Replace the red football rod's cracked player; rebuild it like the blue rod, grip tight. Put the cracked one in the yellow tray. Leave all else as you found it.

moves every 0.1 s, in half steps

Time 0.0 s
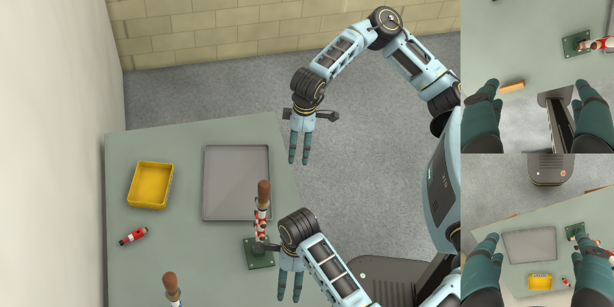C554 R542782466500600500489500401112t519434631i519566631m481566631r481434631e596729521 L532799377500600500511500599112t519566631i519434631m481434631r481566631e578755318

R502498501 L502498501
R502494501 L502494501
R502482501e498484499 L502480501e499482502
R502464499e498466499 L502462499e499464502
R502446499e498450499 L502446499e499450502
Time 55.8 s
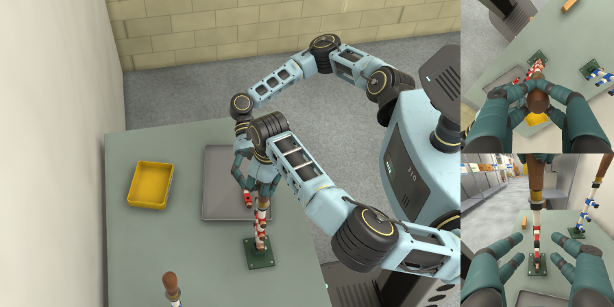C554 R511795441516534407402500483042t519471631i519529631m481529631r481471631e566761532 L516767417500600500454500411000t520505627i519492629m481492629r481509629e556708352

L501496498500362500500e514472517
L501496498500368500500
L503496497500406500500
hold
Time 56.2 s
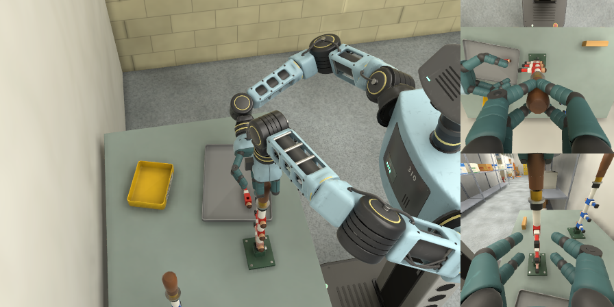C554 R511795441516534407402500483042t519471631i519529631m481529631r481471631e566761532 L515767418500600500520500402000t520505627i519492629m481492629r481509629e558704354

L503496497500482500500
Lt498490495i500522487m500522487r500476486
Lt498492496i500520489m500520489r500479488
hold
Lt499493496i500517490m500518490r500481489
L503496497502504499500t499501500i500507496m500507496r500492496
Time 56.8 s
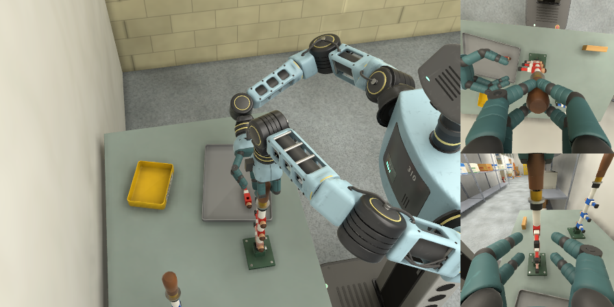C554 R511795441516534407402500483042t519471631i519529631m481529631r481471631e566761532 L515767417500600500525500403000t520505628i519492629m481491629r481510630e559703354

L503496497502506499500t499510503i500494501m500494501r500504501
L503496497500512500500t499513504i500489502m500490502r500509502
L503496497500524500500t499514503i500488502m500489502r500509501
L503498497500544500500t498510501i500490501m500491501r500508501
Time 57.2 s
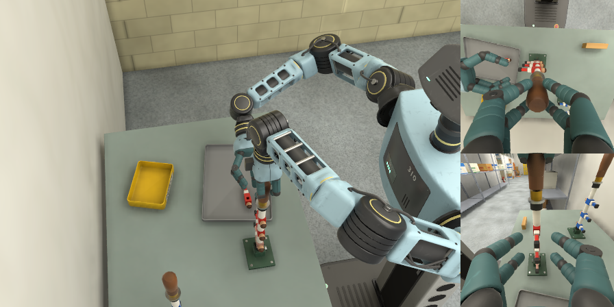C554 R511795441516534407402500483042t519471631i519529631m481529631r481471631e566761532 L515766417500600500518500402018t520517631i519483631m481484631r481517631e558703354

L501500498500570500500t499503500i500496500m500496500r500503500
L501500498500600500500t499499500i500500501m500499500
L504498499500620500500i500502500m500501500r500499500
L504498499500632500500
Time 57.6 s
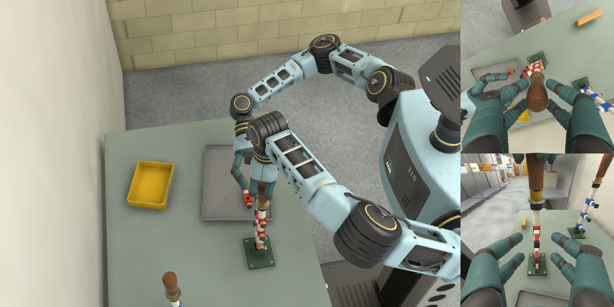C554 R511795441516534407402500483042t519471631i519529631m481529631r481471631e566761532 L515767417500600500477500403025t518520631i519480631m481480631r481520631e557707352

L504498499501636502500m500501500
L503500497501636502500
L504500499501636502500
L503500497498636501500
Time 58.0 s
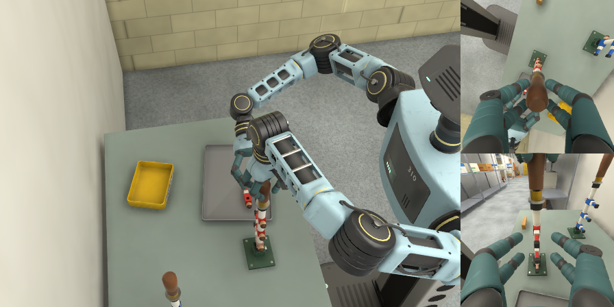C554 R511795441516534407402500483042t519471631i519529631m481529631r481471631e566761532 L516766417500600501410500457023t518519631i519481631m481481631r481519631e555711351

L501500498498638501500
L502498499500638500500
L502498499500638500500
L503500497501636502500
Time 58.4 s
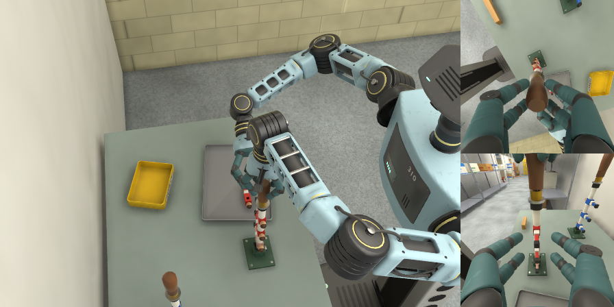C554 R511795441516534407402500483042t519471631i519529631m481529631r481471631e566761532 L515766417500600500406500535023t518519631i519481631m481481631r481519631e553715351

L503498497501636502500
L503500497500636500500e496512499
L504498499500636500500
L504500499500638500500
